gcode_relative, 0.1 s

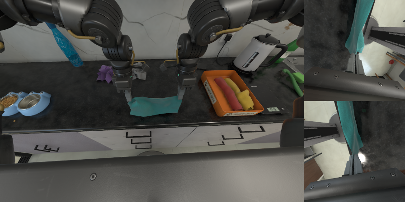R 391 -148 148, -24 0 -97, 97 -1 -24, 3. L 392 84 148, -24 0 -97, -97 0 24, 1. Base. Head -3 56. Camera 121 -4 521, 56 -3 -83, -5 -100 0

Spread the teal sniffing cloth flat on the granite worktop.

T1 G91 G1 X-16.2 Y0.5 Z0.1 A-0.4 B1.4 C0.0 S5.5
T2 G91 G1 X-15.9 Y-0.2 Z0.0 A0.5 B1.1 C0.0 S0.0
